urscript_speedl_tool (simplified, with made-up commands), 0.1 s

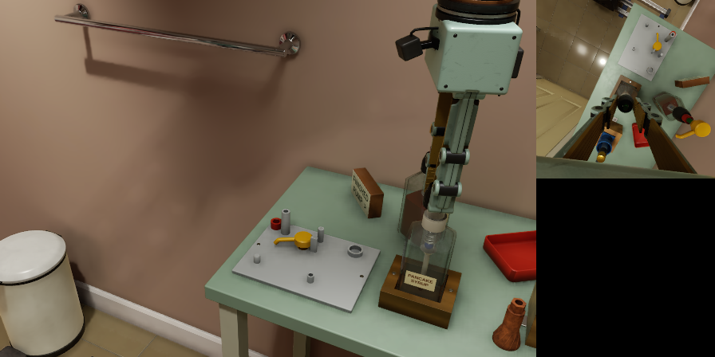R 243 395 624, 0 100 0, 12 0 99, 40. Camera 600, 0 52 85, 100 0 0

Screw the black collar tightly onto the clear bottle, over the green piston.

speedl(in_tool([-0.003, 0.001, 0.071, 0.00, 0.00, 0.00]), a=5)
rq_move(211)
